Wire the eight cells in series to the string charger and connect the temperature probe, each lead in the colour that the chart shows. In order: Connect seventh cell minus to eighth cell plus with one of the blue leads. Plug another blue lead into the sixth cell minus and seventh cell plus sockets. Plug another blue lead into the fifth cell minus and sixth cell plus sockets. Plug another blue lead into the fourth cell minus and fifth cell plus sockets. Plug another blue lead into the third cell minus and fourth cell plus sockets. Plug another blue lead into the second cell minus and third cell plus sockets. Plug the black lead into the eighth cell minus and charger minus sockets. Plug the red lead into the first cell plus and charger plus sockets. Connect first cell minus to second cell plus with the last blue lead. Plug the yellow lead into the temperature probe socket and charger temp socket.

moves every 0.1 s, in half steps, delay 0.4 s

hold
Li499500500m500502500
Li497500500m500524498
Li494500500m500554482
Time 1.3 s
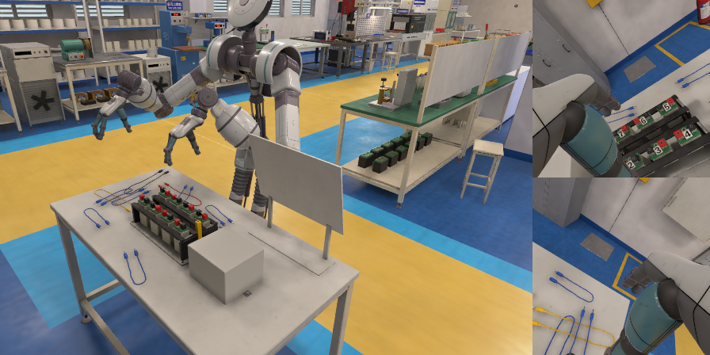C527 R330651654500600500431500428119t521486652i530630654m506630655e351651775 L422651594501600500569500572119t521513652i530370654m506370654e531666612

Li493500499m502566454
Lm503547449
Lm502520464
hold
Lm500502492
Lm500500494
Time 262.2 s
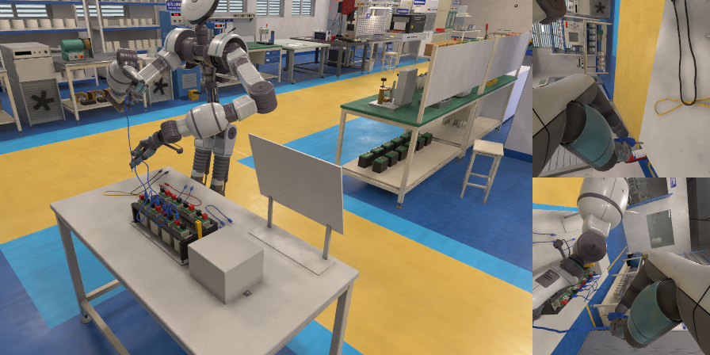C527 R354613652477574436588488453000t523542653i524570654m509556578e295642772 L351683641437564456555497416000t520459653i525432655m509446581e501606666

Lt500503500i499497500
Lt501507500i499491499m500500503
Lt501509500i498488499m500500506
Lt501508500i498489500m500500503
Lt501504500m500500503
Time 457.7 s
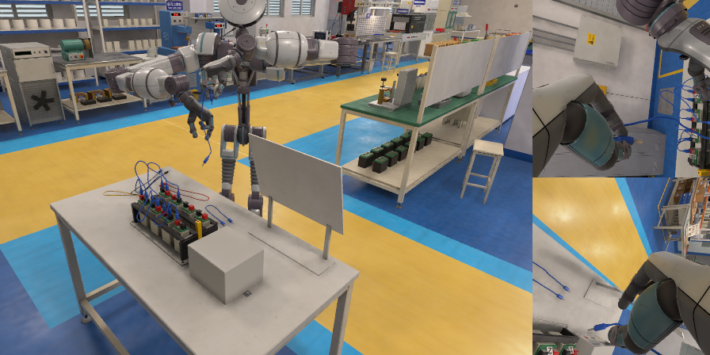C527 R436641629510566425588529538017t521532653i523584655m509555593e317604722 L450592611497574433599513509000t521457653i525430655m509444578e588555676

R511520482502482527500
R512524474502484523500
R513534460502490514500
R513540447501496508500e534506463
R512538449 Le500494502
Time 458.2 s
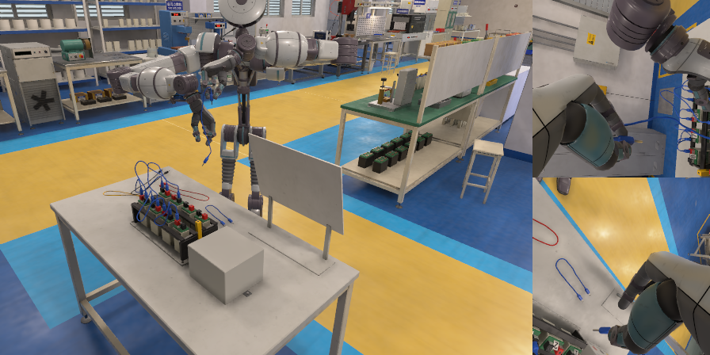C527 R438646625506568427568551553017t521532653i523584655m509555593e325601709 L450592611497574433599513509000t521457653i525430655m509444578e588554676

R515528456
R514520464
R513518472
R510514479
R507508485
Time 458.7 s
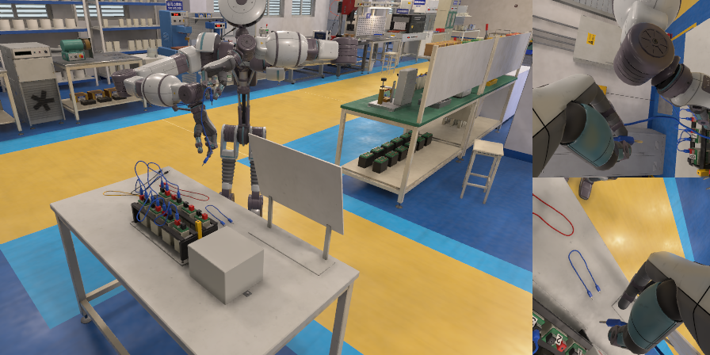C527 R441655614504570428559556558017t521532653i523584655m509555593e334602699 L450592611497574433599513509000t521457653i525430655m509444578e588554676

hold
R500502498
hold
hold
hold
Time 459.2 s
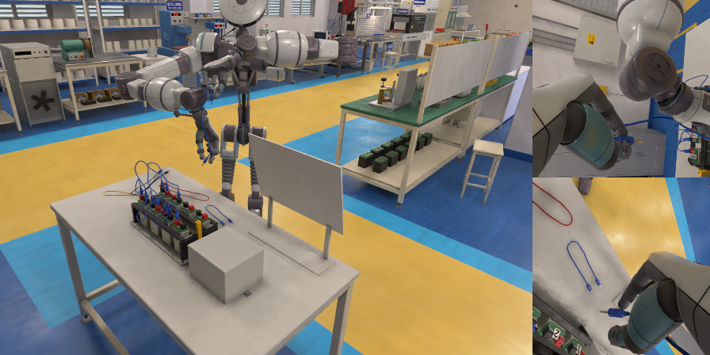C527 R444658608504570428559556558017t521532653i523584655m509555593e339604695 L450592611497574433599513509000t521457653i525430655m509444578e588554676

hold
R499502506
R500504512
hold
R499500504
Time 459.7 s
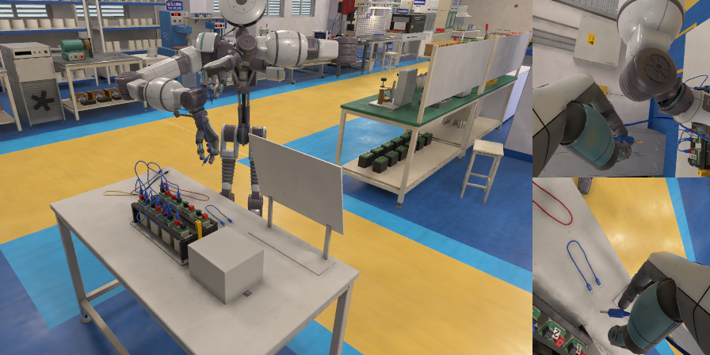C527 R444658607504569428559556558017t521532653i523584655m509555593e340605695 L450592611497574433599513509000t521457653i525430655m509444578e588554676

hold
hold
Rt500504500i500497500
Rt500507500i500494500
hold
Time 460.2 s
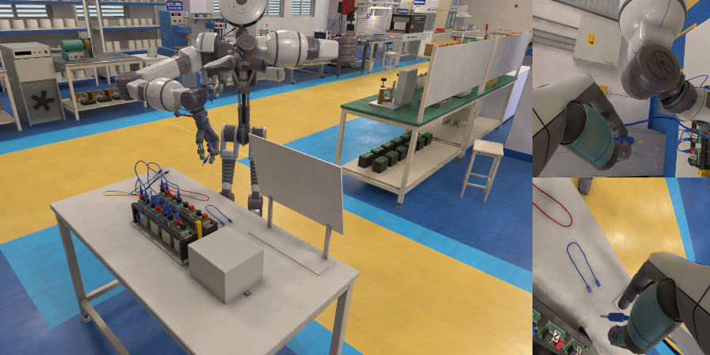C527 R444659609504569428559556558017t521532653i523584655m509555593e339605695 L450592611497574433599513509000t521457653i525430655m509444578e588554676

Rt500506500i501494500
Rt500505500i501494500
Rt500505500i501494500
Rt500505500i501494500
Rt500505500i501494500
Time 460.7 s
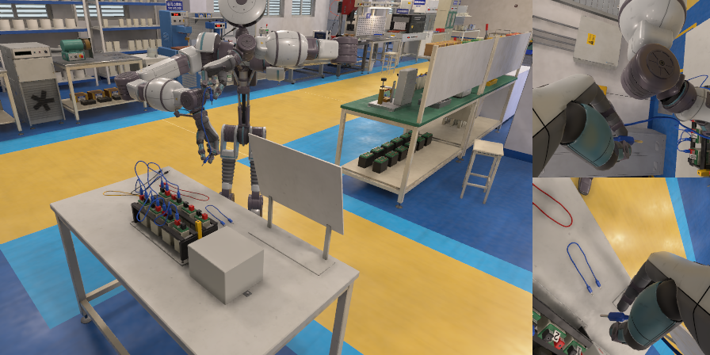C527 R444659609504569428559556558008t521538653i523579655m509555593e339605695 L450592611497574433599513509000t521457653i525430655m509444578e588554676

Rt500503499i500496499
Rt501508497i501492497m500500497
Rt502513495i502488495m500499496
Ri502488495
Rt501513496i502487496m500500496
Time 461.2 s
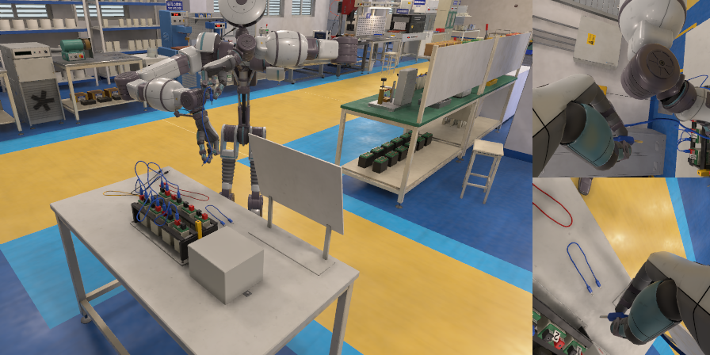C527 R444659609504569428559556558000t521543654i524573656m509555593e339605695 L450592611497574433599513509000t521457653i525430655m509444578e588554676

Rm500500496
Rm500500496
Rm500500496
hold
R500498500t502513496m500500496
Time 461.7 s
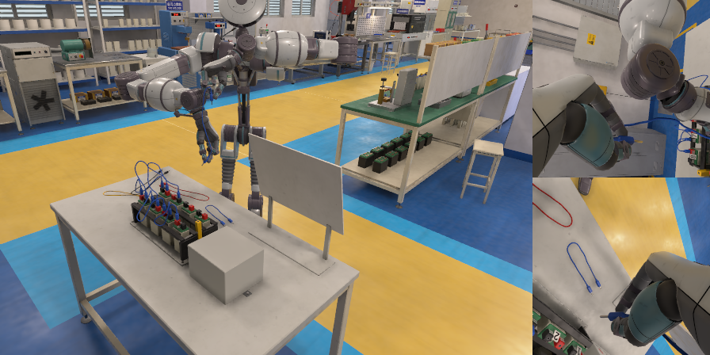C527 R444659609504569428559556558000t521545653i524572655m509554587e339605695 L450592611497574433599513509000t521457653i525430655m509444578e588554676

R498486500498504498500 L501500494
R496470499499510494500m500501497 L501498484500502500500
R492442499498518489500 L499496469500504500500
R490418498496526485500 L499496457500506502500
R488402500497532481500 L498500451500508502500
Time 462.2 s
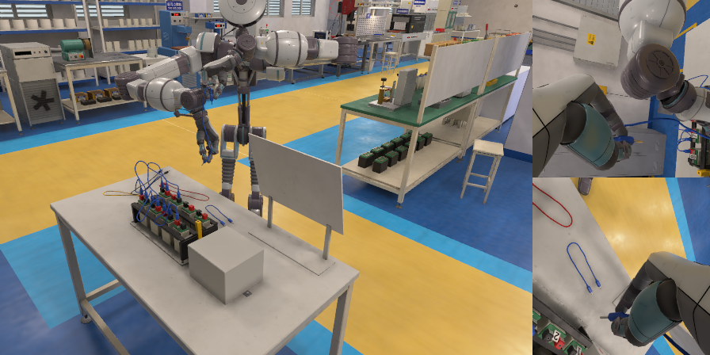C527 R444658609504569428560556558000t521545653i524571655m509554581e339605695 L450592611497574433599513509000t521457653i525430655m509444578e588554676

R486396498497534479500e478466513 L500504451500508502500
R484396497497532479500e478464513 L501512458500508500500
R480402497497532479500e479468515 L501524470500506500500e495508495
R463422494497534479500 L501540482500506502500e501516496
R443448491495534481500 L501548492500508502500
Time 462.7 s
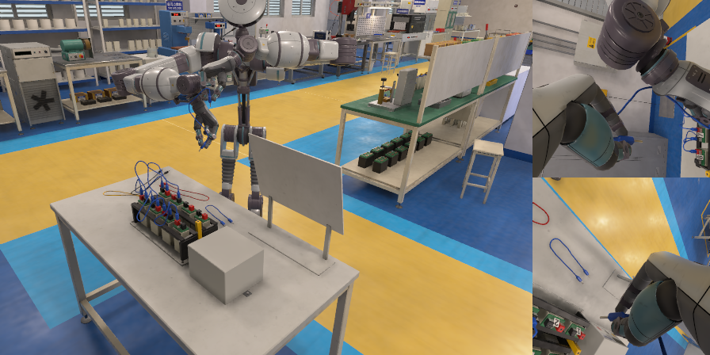C527 R441639609497568427577549541000t521545653i524571655m509555579e335601698 L449592601493574433599513504000t521457653i525430655m509444578e587554675

R427486488495534481500 L501556494502508500500
R423514485495534479500 L499552494500508502500
R439550488497534479500 L499552496500508502500
R461580492495534481500 L501556496500508500500
R481596495495532481500 L503554496500508500500e500520498
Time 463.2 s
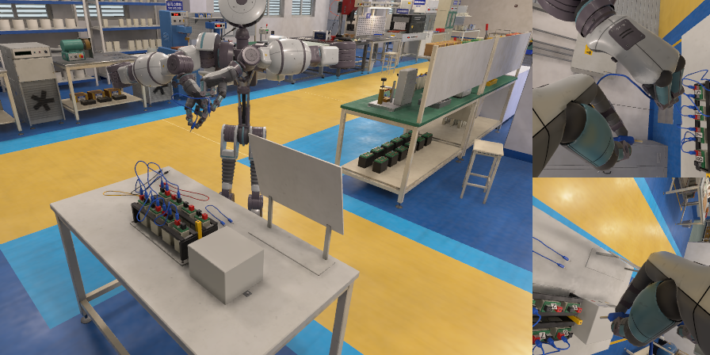C527 R431620607486567427593534514000t521545653i524571655m509555579e328594703 L450601596488574434599514498000t521457653i525430655m509444578e586558674

R490604498495532481500 L503554494500508500500
R490608498495534481500 L503552494500508502500
R490612498495534481500 L501556496502508502500
R488610496495534481500 L501556496502508500500
R489606494495532481500e516574527 L501554496500508500500e496520497
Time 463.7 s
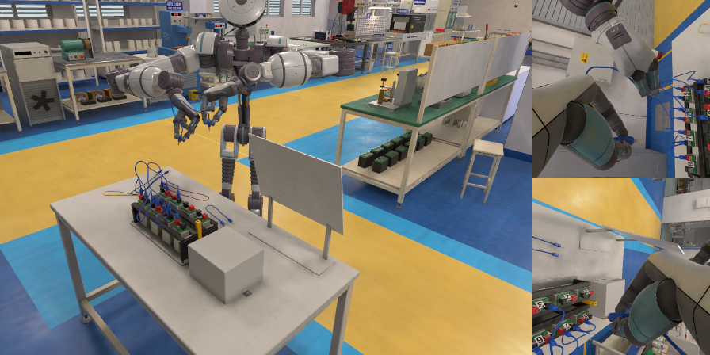C527 R419636605477569431597516484000t521545653i524571655m509555579e321604715 L449615595483574435599514491000t521457653i525430655m509444578e587565673

R486596486495530483500 L501554494500506502500e496520497
R484586477494528485500 L501554496500506502500
R481572468496526485500 L501556496500508500500
R482560465496522487500 L501554494500508500500
R483546467497516493500 L501552494500508500500
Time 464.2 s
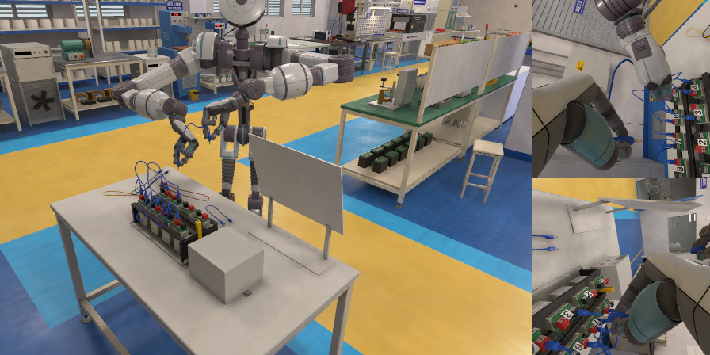C527 R416662604470572437590500457000t521545653i524571655m509555579e323623723 L450628594478574437598515484000t521457653i525430655m509444578e587572672

R487538478498508498500t503512496i502486495m500501499 L503548496502506502500e498536500
R492524487 L502536498500504502500
R497514493 L500522500500504500500
L500510500
hold
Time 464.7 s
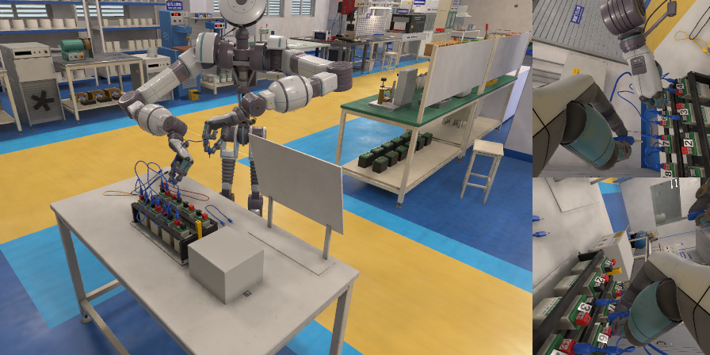C527 R410680596466575443578489438000t521545653i524571655m509555579e329636725 L449643592473574439596516477000t521457653i525430655m509444578e586580672

hold
hold
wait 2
R500504500
R500506500
R502510502
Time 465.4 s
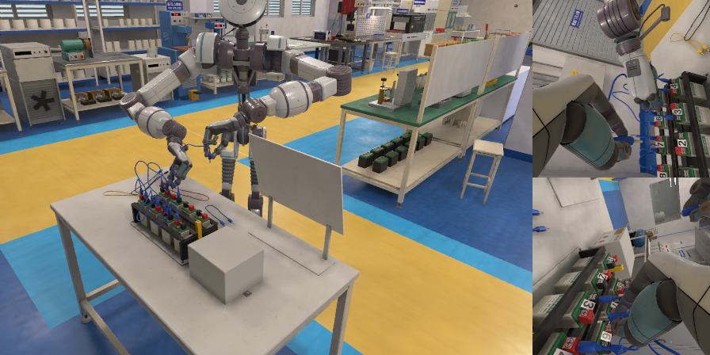C527 R409683594466574442578488438000t521544653i524571655m509556579e330638725 L450648592472574439595516475000t521457653i525430655m509444578e585585672

R504510503
R504510501
R502508500
R500506498
R499506496
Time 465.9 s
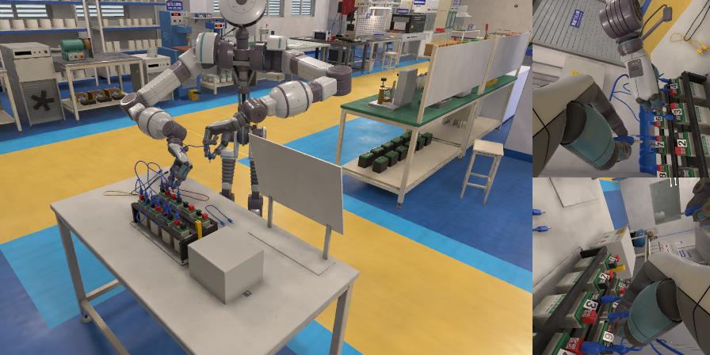C527 R410684595466574442578488438000t521544653i524571655m509556579e331639725 L450648592472574439596516475000t521457653i525430655m509444578e585585672

R499506494
R499506496
R500506498
R500506500
R500506500
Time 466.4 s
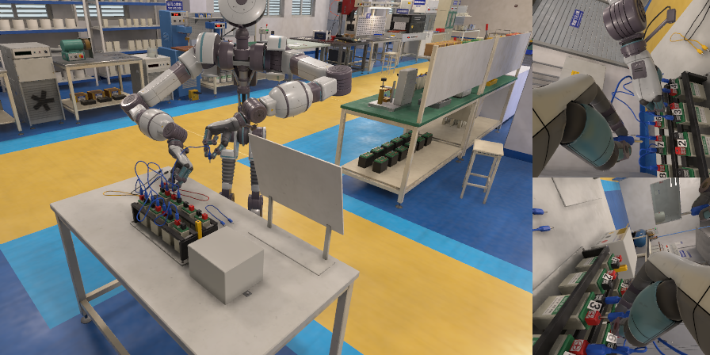C527 R410686594466574442578488438000t521544653i524571655m509556579e331640725 L450648592472574439596516475000t521457653i525430655m509444578e585585672

R500506500
R500506500
hold
hold
R498508502t505520494i504480492m500499501
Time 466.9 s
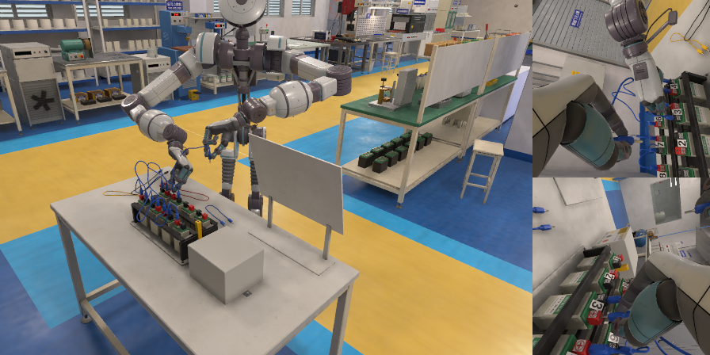C527 R410687594466574442578488438000t521544653i524571655m509556579e332641725 L450647592472574439596516475000t521457653i525430655m509444578e585585672

R497512504t506529489i506471487
R497516504t506529489
R495520503
R495522503m500501499
R493526505
R493528505
